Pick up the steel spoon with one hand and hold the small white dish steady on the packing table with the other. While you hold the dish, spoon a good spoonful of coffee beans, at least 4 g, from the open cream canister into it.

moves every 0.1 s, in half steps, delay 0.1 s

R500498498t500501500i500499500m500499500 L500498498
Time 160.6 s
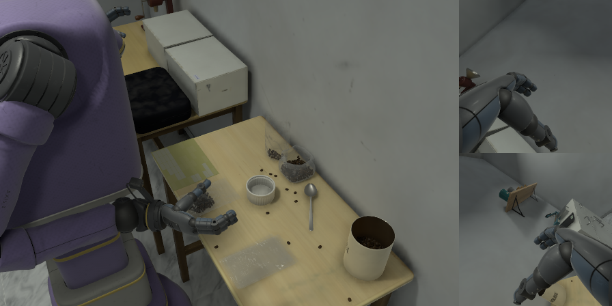C542 R489666402586483548550505413083t517489604i526592607m507592607e388650360 L406663600600493493497542409083t517511604i526408607m507408607e317648535

R502500500500498500500t500511501i500488500m500488500 L503498495
R504502501500496500500 L506500492498502500500
R510508506498492500500t500515501i500489500m500489500 L517502484492504502500
R515512511496486501500t500513500i500489500m500489500 L530502470486508503500
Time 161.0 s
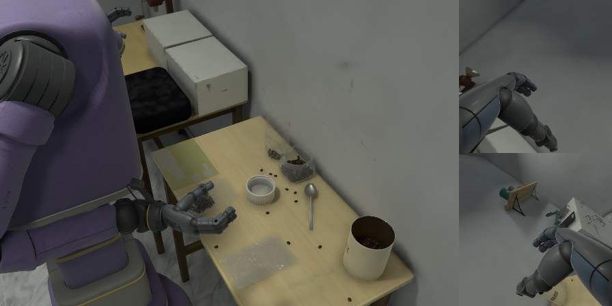C542 R490667403585483550551505414067t517499605i526581607m507581607e389650360 L407663599599493492496541409083t517511604i526408607m507408607e317649535

R522518515494480501500t500513500i500488500m500488500 L543504457482512504500
R527524520492474502500t500512500i500488500m500488500 L556508448478514503500
R533530525490470502500t500511500i500488500m500488500 L566510439474516504500
R535532527491466504500t500499500i500499500m500499500 L571510434473518506500
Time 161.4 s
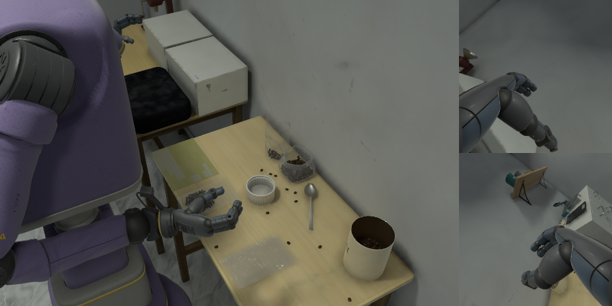C542 R495672408575487564565501424038t517514606i526567607m507567607e396651355 L417665589599494484486526404083t517511604i526408607m507408607e318649534

R535532527489466505500t501508498i500493498m500496499 L570510432476522510500
R535530527487468505500t500502500i500495500m500495500 L570510432478522509500
R536530529487468505500t500503500i500495500m500495500 L570512432480524511500
R536530531485468506500i500499500m500500501 L571510434482526512500
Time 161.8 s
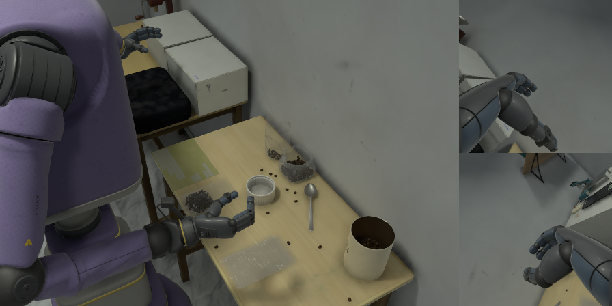C542 R503679414557495582582498443026t517520605i526561606m507561606e410651349 L433668574595496470470507405083t517511604i526408607m507408607e321651535

R536530531481468507500t501514497i500491497m500495499 L573510434487526513500
R536530531481470507500t500501500i500499500m500499500 L573512434489526513500
R536530531481472507500t500508498i500492498m500496499 L570510432493526514500
R536530531479472507500t499495501i500502501m500502501 L570510432495526515500
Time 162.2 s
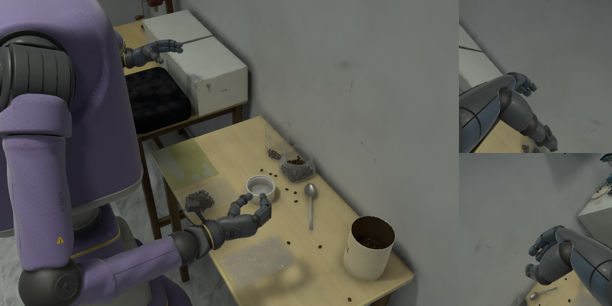C542 R510687422536509593593495465016t517525605i526557606m507557606e427650346 L450671558588501452452493413083t517511604i526408607m507408607e329653543

R536528529475474508500 L571510434500526516500
R534528531473478508500 L571510434502526516500
R534528531473480508500 L571508434506526517500
R534526531473480508500 L571508434510524518500
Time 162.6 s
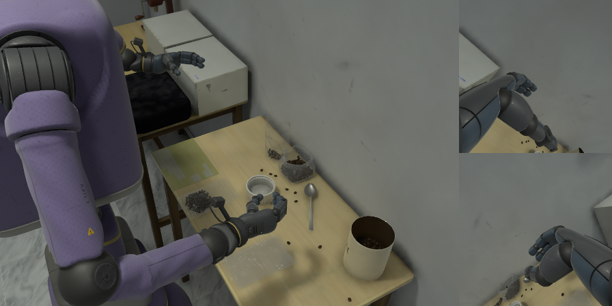C542 R518694429517528595599497483021t516522605i526558607m507558607e442648347 L466674543576511435437486424083t517511604i526408607m507408607e343653551

R534526531471480507500 L570508432512522518500
R534528533469482507500 L572508430516522517500
R533526533468486505500 L570506430520520516500e595492510
R531526534468490505500 L568506432522518515500e597492502
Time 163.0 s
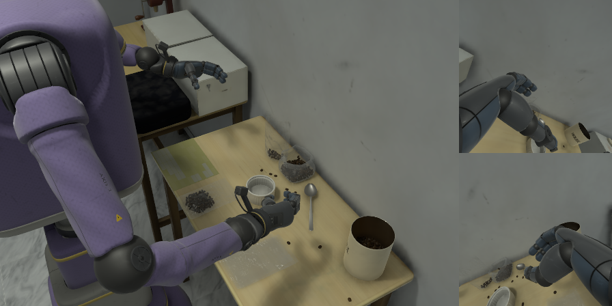C542 R526701436502549587600500498022t516521605i526559607m507559607e455646352 L482677528561528426427485434083t517511604i526408607m507408607e362653556

R531526534466492506500 L568506432526516516500
R533526533466494504500 L566506433528514516500
R531526534464494504500 L566504433530512513500
R531526534464496504500 L565506435531508511500
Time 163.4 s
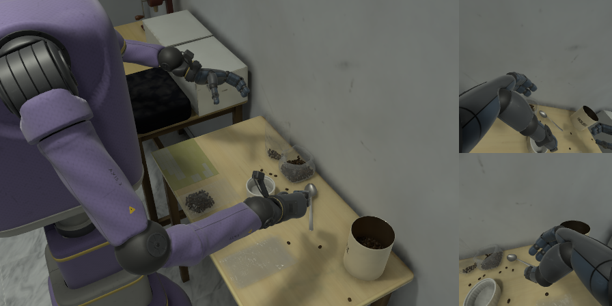C542 R533709444494569572600504504022t516521605i526559607m507559607e459651363 L497679512548549427421489440083t517511604i526408607m507408607e383652554

R531526534466500502500 L561506436531506509500
R529526534465504500500 L556504440531506509500e580484448
R526524533465506498500 L546504452526504506500e568480457
R527524535465508498500 L534502463520502506500
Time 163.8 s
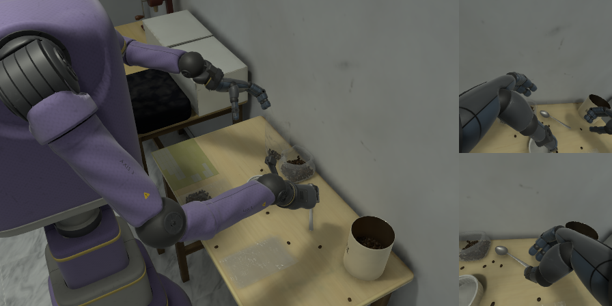C542 R540716451493586551600507502022t516521605i526559607m507559607e464654379 L511681499540568439418497442083t517511604i526408607m507408607e401650543

R526524533465508498500 L521502477513502503500
R524520531467508498500 L511498485507502503500
R521518526472506496500 L503498493502500501500
R515512521479504497500
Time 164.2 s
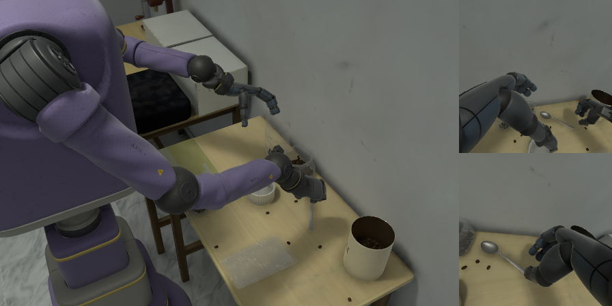C542 R546722457496596528600506494022t516521605i526559607m507559607e469653398 L515682495538574445418500443083t517511604i526408607m507408607e409648537

R509506512485504499500
R504502507492502500500
hold
hold
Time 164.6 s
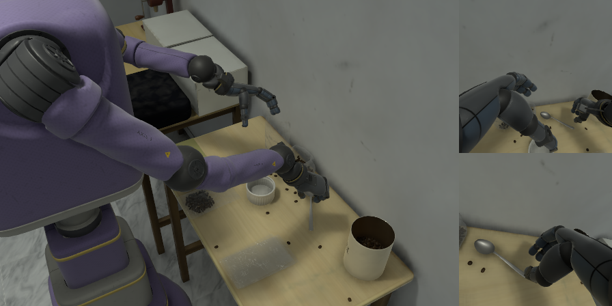C542 R549724460497598519600504492022t516521605i526559607m507559607e472650409 L515682495538574445418500443083t517511604i526408607m507408607e410648536

hold
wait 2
R496494499 L496496501
hold
L496496499
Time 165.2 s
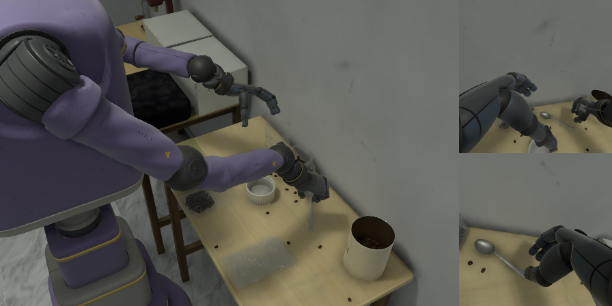C542 R548724459497598519600504492022t516521605i526559607m507559607e472650409 L515682495538574445418500443083t517511604i526408607m507408607e409648536

R496496499
hold
hold
R498494500 L498496500
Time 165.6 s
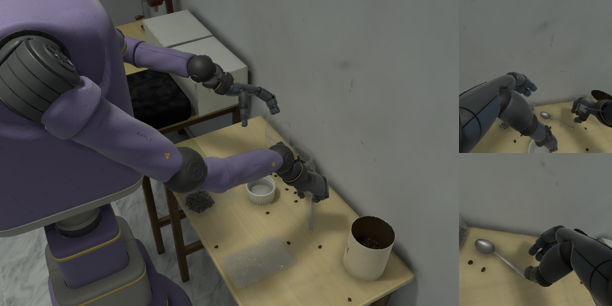C542 R548724459497598519600504492022t516521605i526559607m507559607e472650409 L515682495538574445418500443083t517511604i526408607m507408607e409648536

Re500506500 Le503502503
hold
Re501518494 Le503510505
R498494500500502498500e502522489 Le504516507
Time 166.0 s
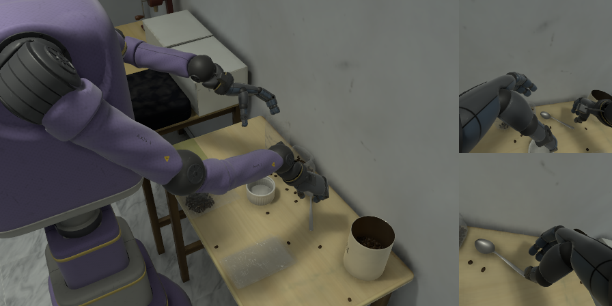C542 R548724459497598519600504492022t516521605i526559607m507559607e472651408 L515682495538574445418500443083t517511604i526408607m507408607e410648537

Re501528487 Le504518507
R498494500500500500500e501526487 Le506518507
Re503530487 L496494499e506522509
Re503532485 Le508522508
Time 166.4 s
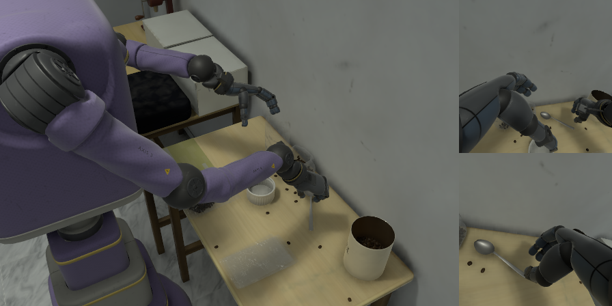C542 R548724459498598519600504491022t516521605i526559607m507559607e471657405 L515682495538574445418500443083t517511604i526408607m507408607e410653538

Re505534485 Le509524510
Re505536486 Le511526510
Re505540486 Le511528510
Re507540486 Le512530509
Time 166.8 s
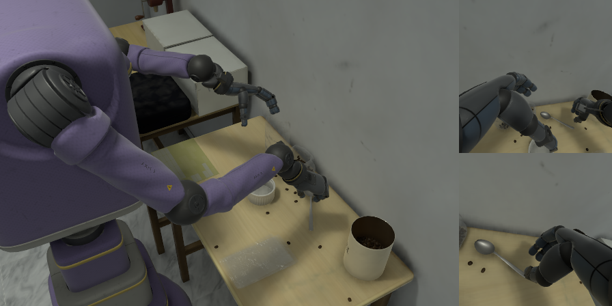C542 R548724459498598519600504491022t516521605i526559607m507559607e472665401 L515682495538574445418500443083t517511604i526408607m507408607e412658541

Re507540488 Le512530509
Re508538490 Le514528509
Re508538492 Le514528509
Re509538494 Le514530507
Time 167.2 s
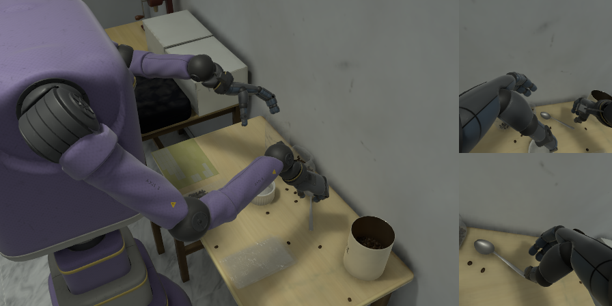C542 R548724459498598519600504491022t516521605i526559607m507559607e473674398 L515682495538574445418500443083t517511604i526408607m507408607e414665543

Re511536493 Le516530507
Re513536493 Le518528506
Re511536495 Le518528506
Re512536497 Le518528506
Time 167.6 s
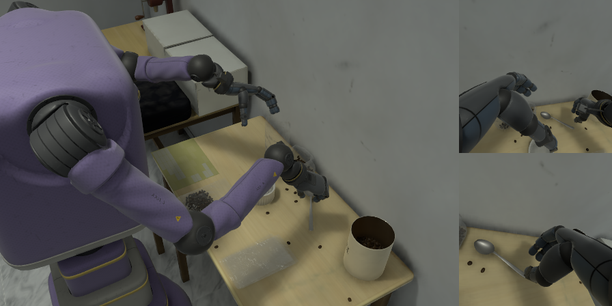C542 R548724459498598519600504491022t516521605i526559607m507559607e475683395 L515682495538574445418500443083t517511604i526408607m507408607e417672545

Re514536497 L498498499e518526506
Re514534499 L498496500502502500500e520526506
Re515534501 Le520526506
Re515534501 L498498499e520526506
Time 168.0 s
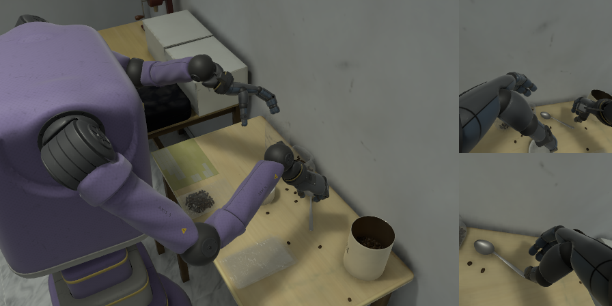C542 R548723459498598519600504491022t516521605i526559607m507559607e478691394 L515682495538575445418500443083t517511604i526408607m507408607e421679546

Re515534501 Le520526506
R498498499e515532501 Le520524506
Re513526503 Le517520504
R498498500e511520504 Le513516503
